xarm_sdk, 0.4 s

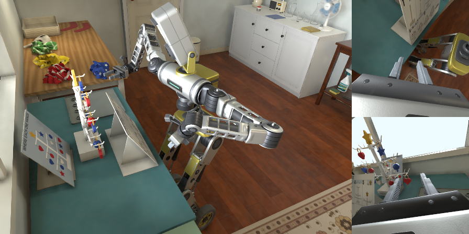R 200 -565 261, 99 11 0, 11 -99 1, 52. L 291 224 290, -1 -54 -84, -97 -19 14, 36. Base. Camera 833 878 1026, -52 -62 -58, -78 63 2
right.set_servo_cartesian([200.4, -564.5, 261.0, 96.1, -89.6, 90.4])
right.set_gripper_position(405)
left.set_servo_cartesian([290.7, 224.5, 289.6, 170.8, -31.5, -74.3])
left.set_gripper_position(277)
base.move(0.0, 0.0, 0.0)

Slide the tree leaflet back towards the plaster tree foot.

right.set_servo_cartesian([200.2, -564.5, 261.1, 97.9, -89.6, 88.5])
left.set_servo_cartesian([248.9, 306.4, 278.5, 175.5, -29.6, -72.6])
base.move(0.1, -0.1, 0.0)
